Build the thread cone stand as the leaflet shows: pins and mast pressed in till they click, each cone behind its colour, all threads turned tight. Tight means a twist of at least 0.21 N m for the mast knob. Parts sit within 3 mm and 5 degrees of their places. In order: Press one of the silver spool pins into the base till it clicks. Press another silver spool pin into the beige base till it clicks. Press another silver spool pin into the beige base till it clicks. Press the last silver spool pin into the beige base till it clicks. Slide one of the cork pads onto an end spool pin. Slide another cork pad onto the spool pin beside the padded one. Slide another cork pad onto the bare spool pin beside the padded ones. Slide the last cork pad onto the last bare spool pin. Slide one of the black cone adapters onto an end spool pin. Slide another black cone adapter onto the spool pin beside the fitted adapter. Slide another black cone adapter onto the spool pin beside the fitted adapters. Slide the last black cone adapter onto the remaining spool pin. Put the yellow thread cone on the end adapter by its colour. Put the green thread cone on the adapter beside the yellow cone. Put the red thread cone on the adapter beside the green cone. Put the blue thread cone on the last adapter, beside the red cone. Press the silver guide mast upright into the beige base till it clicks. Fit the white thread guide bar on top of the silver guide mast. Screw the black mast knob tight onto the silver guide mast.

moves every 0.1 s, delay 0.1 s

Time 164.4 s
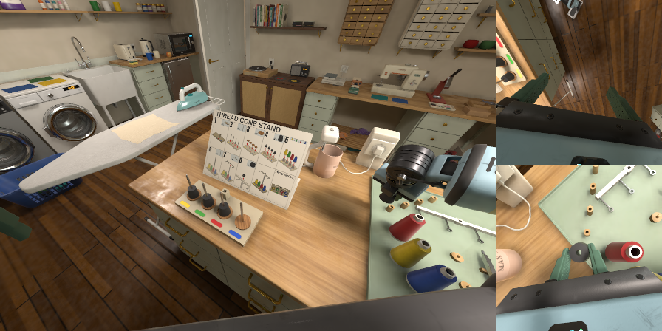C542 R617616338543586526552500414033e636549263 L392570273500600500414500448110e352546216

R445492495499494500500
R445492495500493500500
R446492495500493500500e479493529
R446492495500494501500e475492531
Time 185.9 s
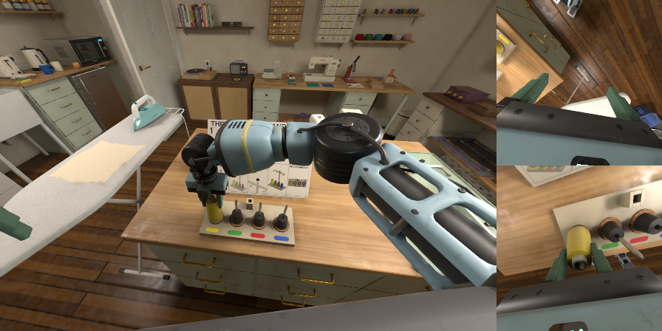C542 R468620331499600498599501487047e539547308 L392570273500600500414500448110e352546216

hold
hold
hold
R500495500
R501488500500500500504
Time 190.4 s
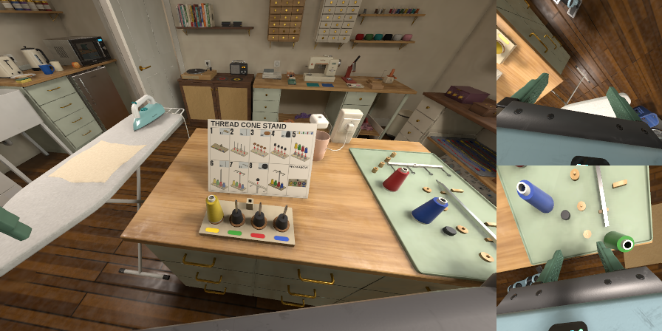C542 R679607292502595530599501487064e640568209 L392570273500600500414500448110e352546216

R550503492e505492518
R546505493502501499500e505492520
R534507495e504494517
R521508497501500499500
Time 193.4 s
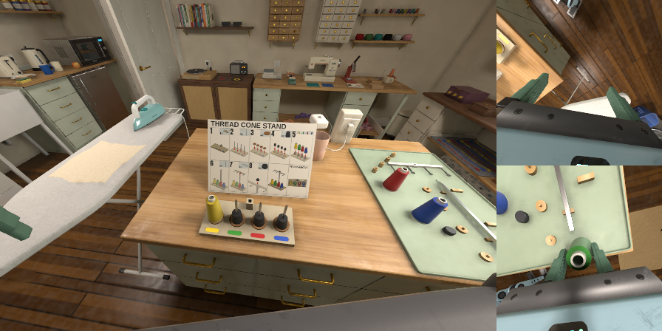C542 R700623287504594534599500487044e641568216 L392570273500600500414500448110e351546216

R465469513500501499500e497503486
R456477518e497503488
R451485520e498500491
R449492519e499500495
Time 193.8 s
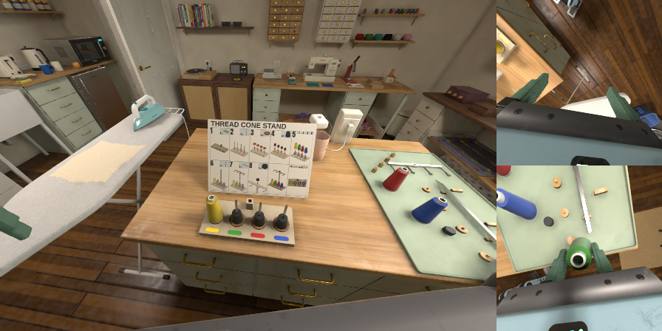C542 R686610293506594534599499486044e640568211 L392570273500600500414500448110e352546216

R448492519e500501500
R448492519e501499504
R448493519e502497506
R448493519e503495510
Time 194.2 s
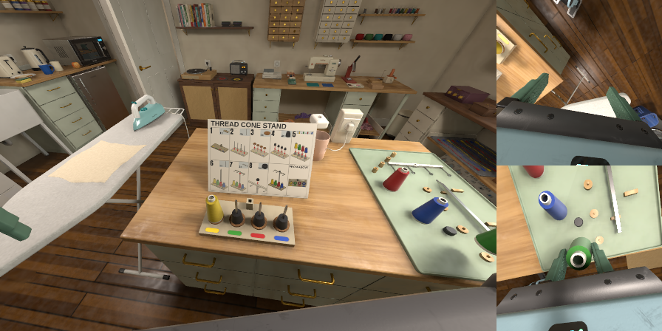C542 R664606301505594534599499486044e640568210 L392570273500600500414500448110e352546216

R447494518e504494513
R447492518e504494518
R448492517500500500500
R448491516
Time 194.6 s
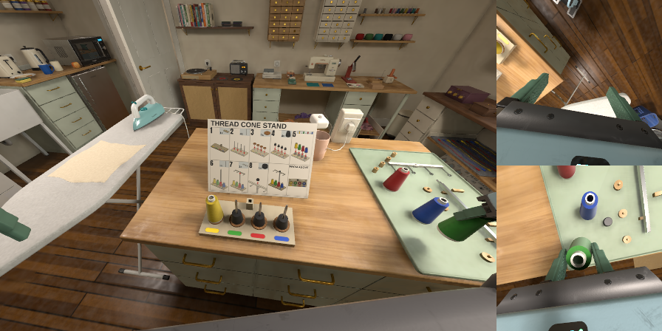C542 R640602309505594533599500486044e642565215 L392570273500600499414499448110e352545216

R447494514
R447493514
R447492514
R447492513501500500500
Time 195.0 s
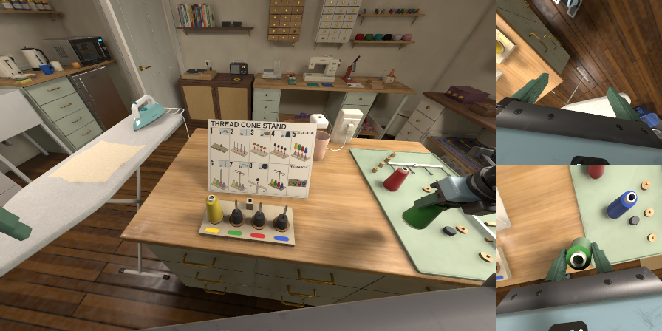C542 R617599316505594533599499486044e644558228 L392570273500600500414500448110e352546216

R447492512
R447492511
R446492510e489473548
R446492510e483470548
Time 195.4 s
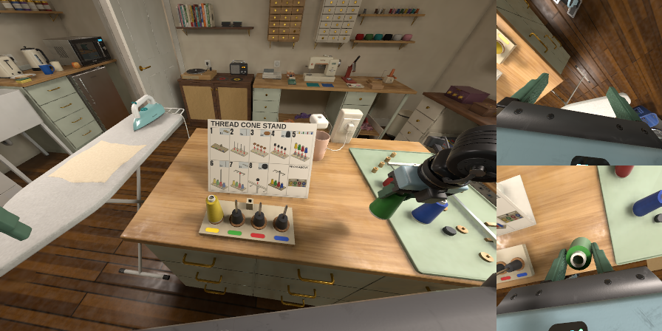C542 R593595322505594534599499486044e642548246 L392570273500600500414500448110e351546216

R447491509e478471548
R446493508e474474547
R446493507e468474546
R445491506
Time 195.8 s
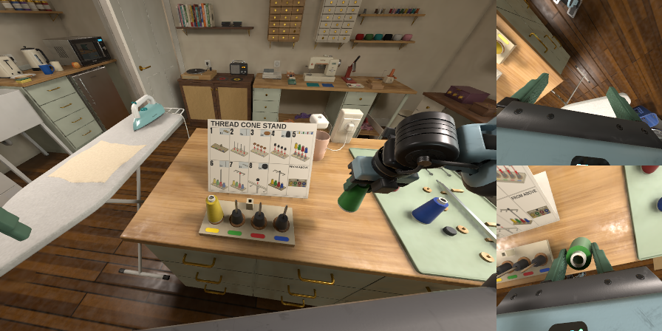C542 R569592325505594533599499486044e632535268 L392570273500600499414499448110e352545216

R445492505
R445493505
R446492505501499501500e455483533
R446492503e453482528
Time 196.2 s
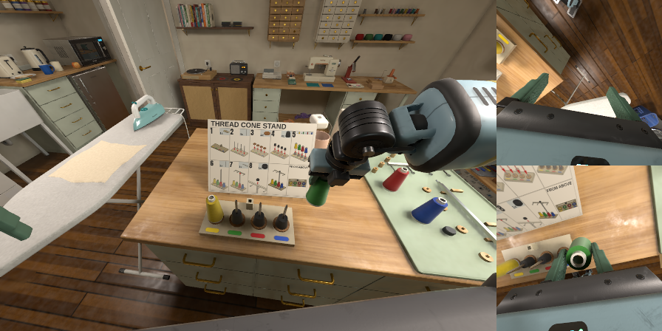C542 R545589328506594533599499486044e614526287 L392570273500600500414499448110e352546216

R446492502
R445491503
R445494502500500500500
R445492502e447492515
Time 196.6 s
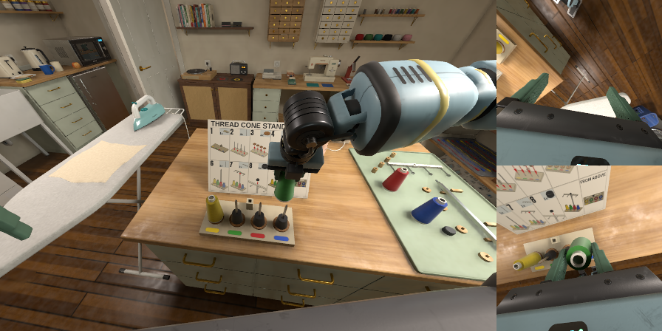C542 R521585330505594533599500486044e592520299 L392570273500600500414500448110e352546216

R446493501e447494511
R448497501e449498508
R453504501e454503506
R469512501e469505504
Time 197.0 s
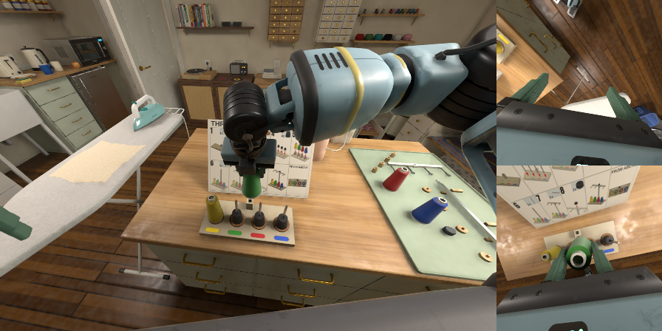C542 R497583330505594534599499486044e569518304 L392570273500600500414500448110e352546216

R485516500e484509504
R496511500e495508503
Re499500500
hold
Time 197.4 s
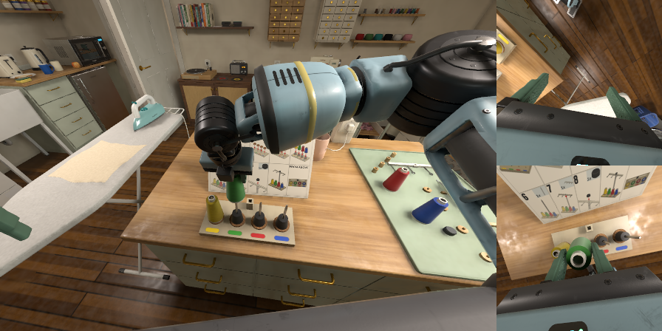C542 R487588330505594534599500486044e559521306 L392570273500600500414500448110e352546216

hold
hold
hold
hold
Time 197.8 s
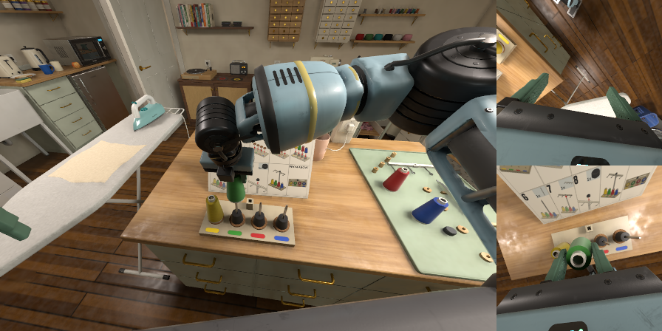C542 R488588330505594534599500486044e560520306 L392570273500600500414500448110e352546216

hold
R499508499500500501500
R499518498499500501500
R500529498499500501500
R500537499499500501500
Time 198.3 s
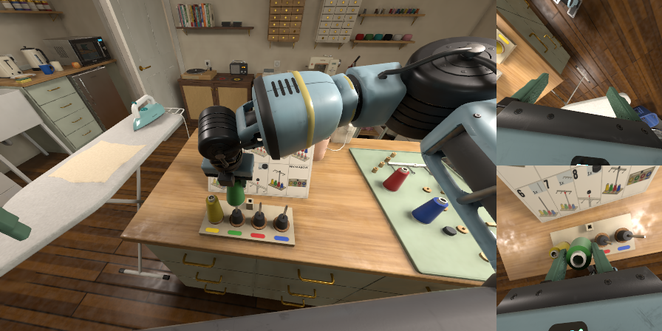C542 R487593330504594533599501486044e559522306 L392570273500600500414500448110e352546216

R500541499
R500540499
R499534499
R500527500
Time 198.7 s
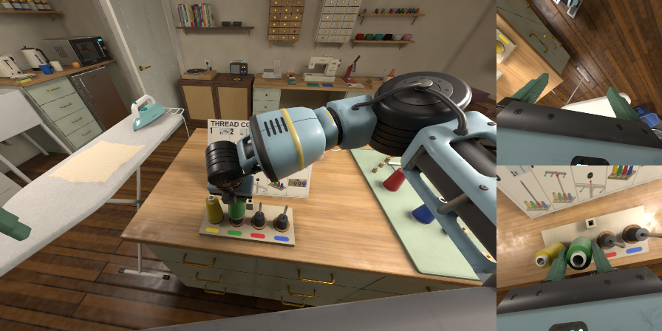C542 R488611330504595532599501486044e558532309 L392570273500600500414500448110e352546216

R500520500
R500515499500500501516
R500507500
hold
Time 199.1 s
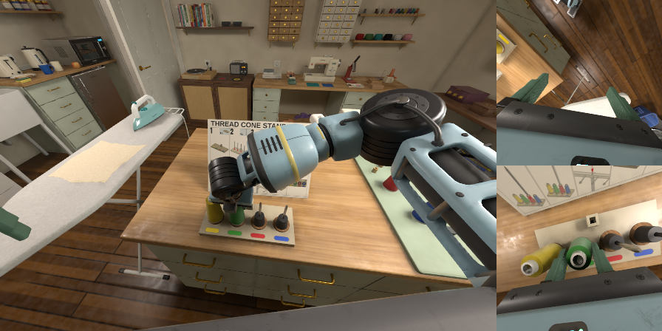C542 R487619330503595532599502486051e556538310 L392570273500600500414500448110e352546216

hold
hold
hold
R500495500
R501488500500500500504
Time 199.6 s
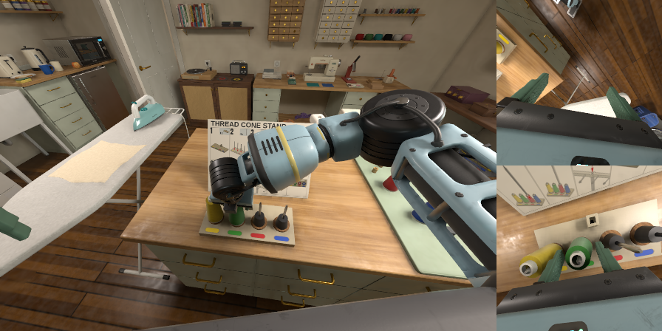C542 R488619330503595532599502486060e557538310 L392570273500600500414500448110e352546216

R504476501e506483497
R509466503e512476495
R522463506
R536468509500500499500
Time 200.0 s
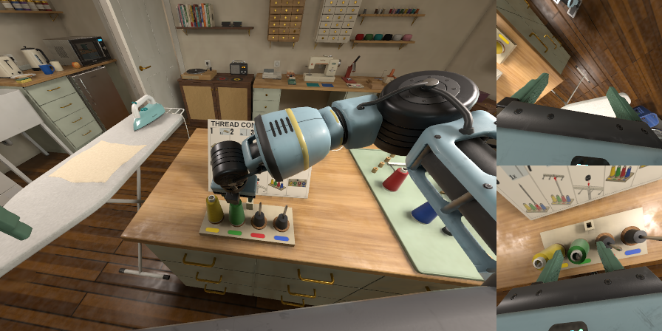C542 R491607331503594533599502487064e560532309 L392570273500600500414500448110e352546216

R545478512
R549488512
R552496513
R552500513e546501486
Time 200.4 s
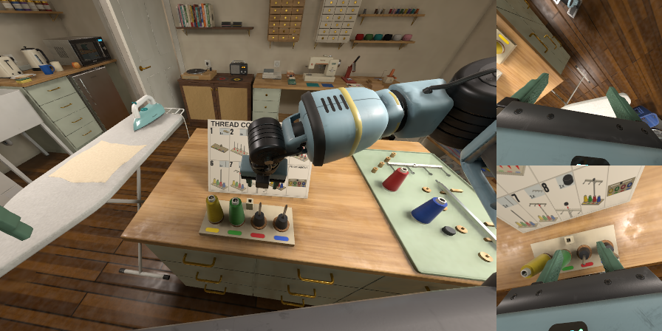C542 R511599336503594533599501487064e579526306 L392570273500600500414500448110e351546216

R552503513e545502483
R552504513e541505482
R552502513500500499500
R552505512
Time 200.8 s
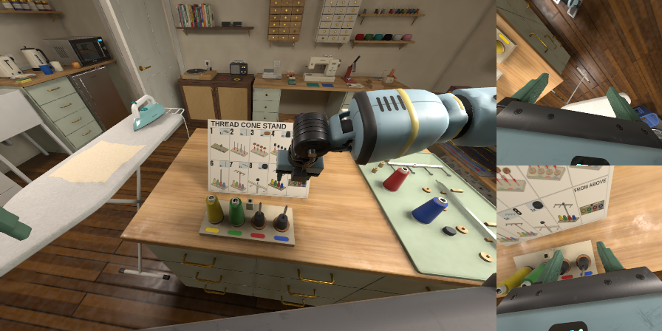C542 R534600341503594533599501487064e599527298 L392570273500600500414500448110e352545216

R552503513
R552504513e532508476
R552504513e528506476
R552503513
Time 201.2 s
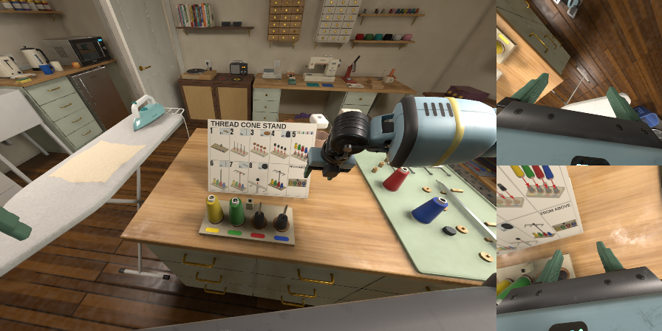C542 R557602347504594533599501487064e615532288 L392570273500600500414500448110e351546216

R552504513
R552503513
R552503513
R551503513500499499500
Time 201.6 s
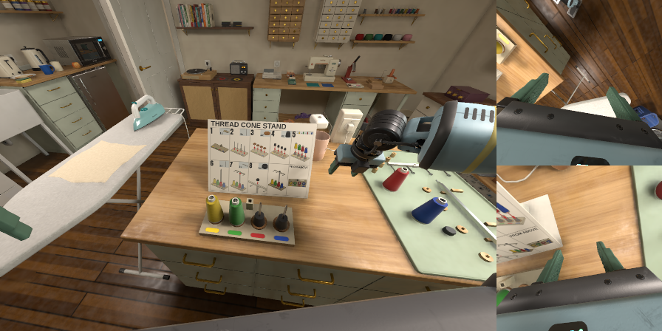C542 R581603353504594533599501487064e626536278 L392570273500600500414500448110e351546216

R551504513e511505485
R552504513e508505489
R552503513e506505492
R552503513
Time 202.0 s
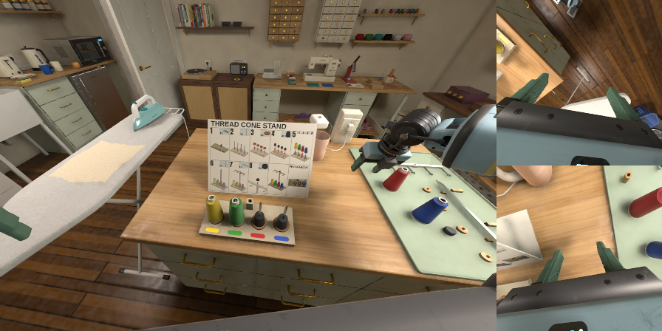C542 R604604358504594534599500488064e631539271 L392570273500600500414500448110e352546216

R551503513500500500500
R551504513
R552504513
R551504514
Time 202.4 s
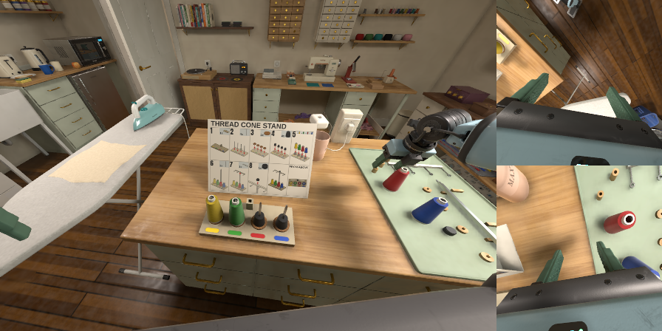C542 R627606364504594533599500487064e632542270 L392570273500600500414500448110e352546216

R549505513
R544506512
R533509508
R520510505500500500500
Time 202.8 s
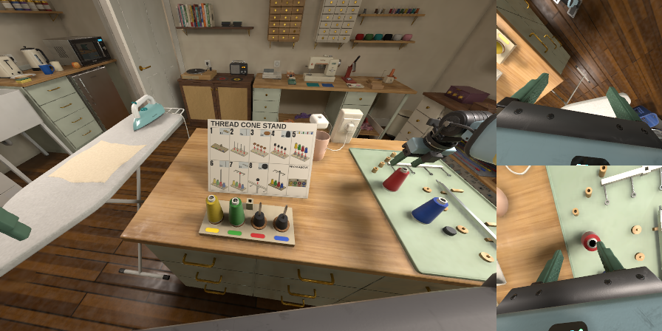C542 R648608369504594534599500487064e629545275 L392570273500600500414500448110e351546216

R509506503
hold
R500500500
hold
